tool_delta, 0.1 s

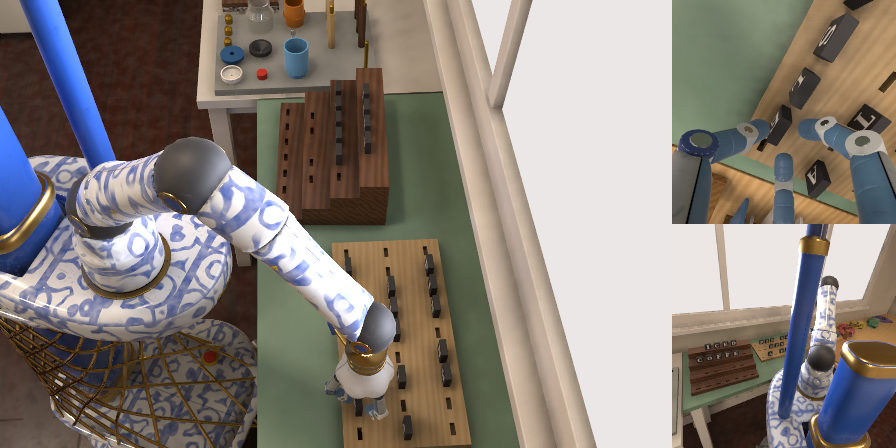R 55 1147 464, 0 100 0, 100 0 5, 31, tips 0 -23 147, 20 11 147, -20 12 147. Base. Camera 1218, 1 81 58, 100 -1 0

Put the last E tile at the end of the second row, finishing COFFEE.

R500500515500500500496t500503500i497499500m503498500 B500500500
